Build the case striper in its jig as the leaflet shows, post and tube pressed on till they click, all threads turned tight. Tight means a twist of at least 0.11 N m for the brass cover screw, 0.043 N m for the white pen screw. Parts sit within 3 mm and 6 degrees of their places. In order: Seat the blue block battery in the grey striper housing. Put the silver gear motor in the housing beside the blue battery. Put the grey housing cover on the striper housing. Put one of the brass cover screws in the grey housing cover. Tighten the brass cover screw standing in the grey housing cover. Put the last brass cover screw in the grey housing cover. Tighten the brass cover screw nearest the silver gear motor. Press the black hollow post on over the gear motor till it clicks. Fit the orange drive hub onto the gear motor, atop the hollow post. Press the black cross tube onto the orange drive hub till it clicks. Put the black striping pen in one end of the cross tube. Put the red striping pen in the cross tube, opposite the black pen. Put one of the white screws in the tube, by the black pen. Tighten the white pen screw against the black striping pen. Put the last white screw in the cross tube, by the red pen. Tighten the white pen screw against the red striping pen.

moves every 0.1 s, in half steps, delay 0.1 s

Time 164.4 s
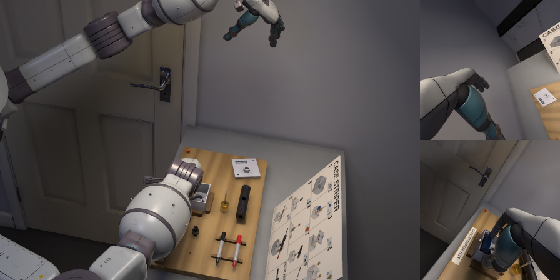C538 R504768526503598517519482597030t521523653i522591654m509555579e456712387 L545668590479593530403485479119t521514652i530370654m506370654e440675591

hold
hold
Ri502484497
hold
hold
hold
Rt500520496
hold
hold
hold
hold
hold
hold
Rt500520496
hold
hold
Rt499520496
hold
hold
hold
hold
hold
hold
hold
Rt499520496
hold
hold
hold
hold
hold
Rt498520496
hold
Ri503483497
R501506504
hold
hold
hold
hold
hold
hold
Rt498520496
hold
hold
hold
hold
hold
hold
Rt497520496
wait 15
Rt497520496
hold
Rt497515497i502487498
R500504502t499505499i501496499
R500500502t500499500i500501500
R500500502
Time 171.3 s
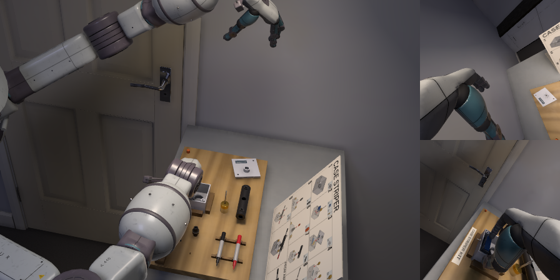C538 R504768526503598517520482596030t520523653i523592654m509555579e456712387 L545668590479593530403485479119t521514652i530370654m506370654e440675591

Ri500501500
Rt499500500i500502500
Rt500498500i500505500
Rt501493500i500509501m500499504
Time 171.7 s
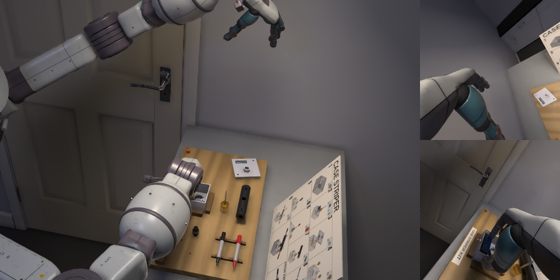C538 R504768526503598517519483597033t520520653i523593654m509555579e456712388 L545668590479593530403485479119t521514652i530370654m506370654e440675591

Rt501492500i499510501m500499508
Rt501495500i499505500m500498509
Rt501499500i499501500m500500508
Rm500501505
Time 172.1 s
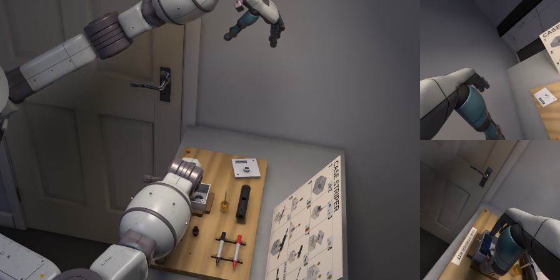C538 R504768526503599517519483597044t521513653i522602655m509553588e456712388 L545668590479593530403485479119t521514652i530370654m506370654e440675591

Rm500501503
Rm500500502
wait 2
R502500500496500499500
R504498501494502501500
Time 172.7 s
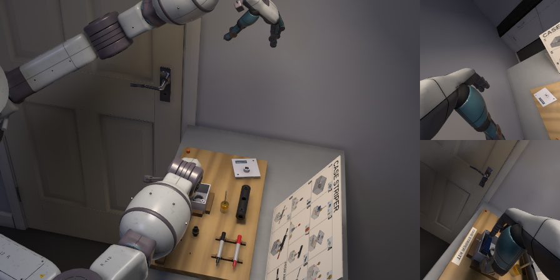C538 R504768526503599517519483597044t521514653i521602655m509554593e456712388 L545668590479593530403485479119t521514652i530370654m506370654e440675591

R506498503491502503500
R508498503489502502500
R508498503490502500500
R506498503492502501500
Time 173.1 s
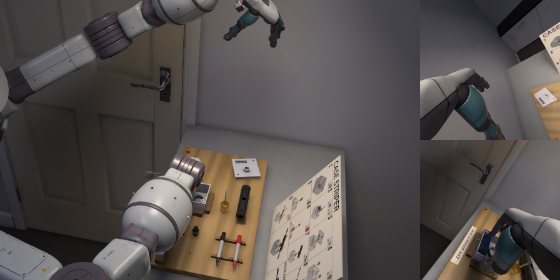C538 R505768526502599511520488597044t521514653i521602655m509554593e458709391 L545668590479593530403485479119t521514652i530370654m506370654e440675591

hold
R500500500498502500500
Re498490500
hold
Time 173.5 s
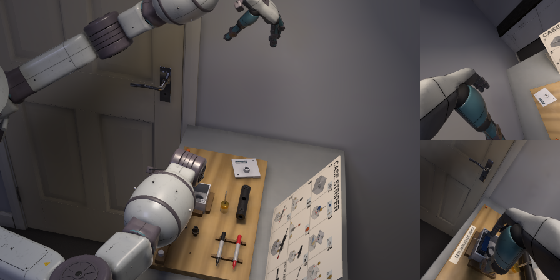C538 R506768526502600508521492597044t521514653i521602655m509554593e458708393 L545668590479593530403485479119t521514652i530370654m506370654e440675591

hold
hold
hold
R500502500
R500506500498498502500
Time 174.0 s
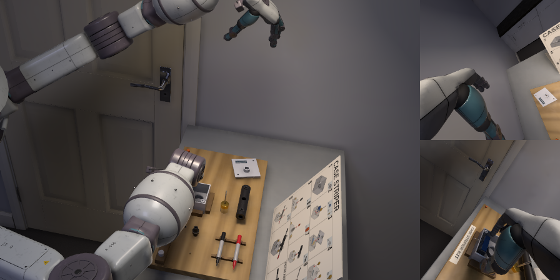C538 R506768526502600507522492597044t521514653i521602655m509554593e458706393 L545668590479593530403485479119t521514652i530370654m506370654e440675591

R500508500
R500508500498498502500
R500506500498500502500
R500504500498500502500
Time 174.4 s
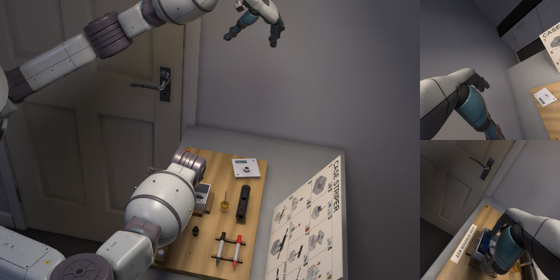C538 R505769526501600506521494598044t521514653i521602655m509554593e459707393 L545668590479593530403485479119t521514652i530370654m506370654e440674591

R500502500496500501500
R500502500
R500502500
hold
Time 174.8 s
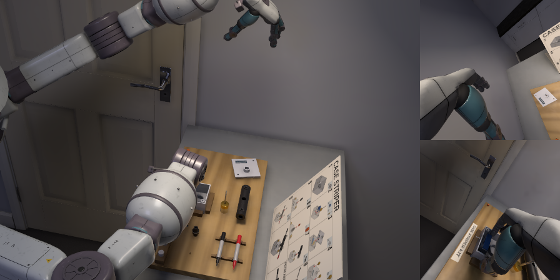C538 R505770526500600504521496598044t521514653i521602655m509554593e459707394 L545668590479593530403485479119t521514652i530370654m506370654e440674591

hold
hold
R500500502t500504500
R499500504498500500500t500505500
Rt500505500
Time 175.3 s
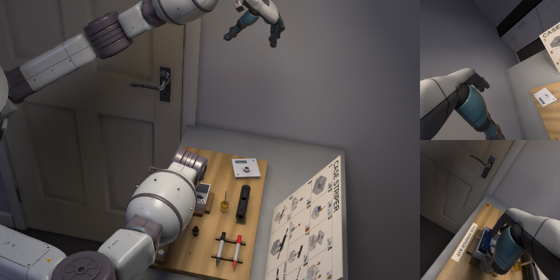C538 R505770526500600504521496598043t521514653i521602655m509554593e459707394 L545668590479593530403485479119t521514652i530370654m506370654e440674591

R499500504t500504500
Rt500504500
Rt501512499i502486499m500500499
Rt502527495i504472495m500500496
